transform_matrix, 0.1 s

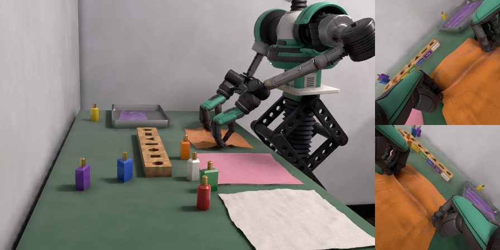R 394 89 15, 0 4 -100, 98 20 1, 0, tips 18 43 121, 22 51 126, 8 49 125, -12 47 121, -28 49 109. L 404 283 14, 0 -3 -100, -98 22 -1, 0, tips 20 -44 121, 20 -55 125, 5 -39 121, -13 -47 122, -28 -49 109. Base. Camera 767 1430 370, -20 -95 -24, -98 19 5
right matrix: -0.204 0.979 0.002 0.394 0.978 0.204 0.039 0.089 0.038 0.010 -0.999 0.015; gripper: 0.000; thumb: 0.018 0.043 0.121; index: 0.022 0.051 0.126; middle: 0.008 0.049 0.125; ring: -0.012 0.047 0.121; little: -0.028 0.049 0.109
left matrix: -0.221 -0.975 0.004 0.404 -0.975 0.221 -0.029 0.283 0.028 -0.010 -1.000 0.014; gripper: 0.000; thumb: 0.020 -0.044 0.121; index: 0.020 -0.055 0.125; middle: 0.005 -0.039 0.121; ring: -0.013 -0.047 0.122; little: -0.028 -0.049 0.109
base: 0.000 0.000 0.000

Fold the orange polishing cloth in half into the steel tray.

right matrix: -0.203 0.979 0.002 0.394 0.978 0.203 0.038 0.089 0.037 0.010 -0.999 0.012; thumb: 0.020 0.070 0.106; index: 0.018 0.026 0.113; middle: 0.005 0.039 0.120
left matrix: -0.221 -0.975 -0.001 0.403 -0.975 0.221 -0.028 0.283 0.028 -0.006 -1.000 0.011; thumb: 0.020 -0.069 0.107; index: 0.020 -0.035 0.116; middle: 0.005 -0.037 0.120
